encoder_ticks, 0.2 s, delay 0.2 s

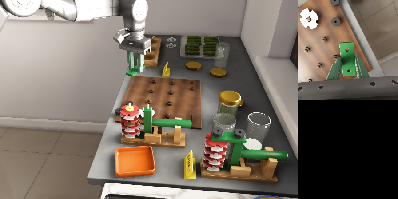R joints 8 61 35 0 84 -13, 749 -163 119, -1 0 -100, -9 100 0, 31. Torso joints 426. Base. Camera 28 -770 596, 67 50 -55, 60 -80 -1
2139,2747,2451,2045,3002,1900,31,426,0,0,2048

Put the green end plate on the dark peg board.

2123,2810,2450,2047,2932,1670,21,426,0,0,2048
